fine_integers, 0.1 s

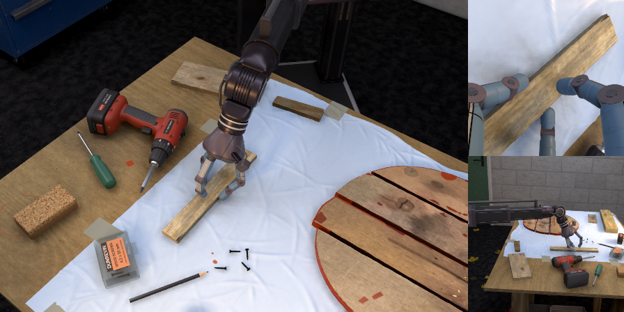R 802 -420 25, 34 -35 -87, -32 -91 24, 37, tips 0 -30 146, 17 10 143, -25 17 146. Camera 1500 -462 918, -66 9 -75, 13 99 0
80220,-42008,2477,27452,-3910,5640,3692,0,-2977,14639,1685,977,14349,-2473,1721,14646

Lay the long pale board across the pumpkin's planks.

80234,-42019,3126,27458,-3911,5634,2243,0,-2172,14422,1665,975,14352,-1773,621,14346
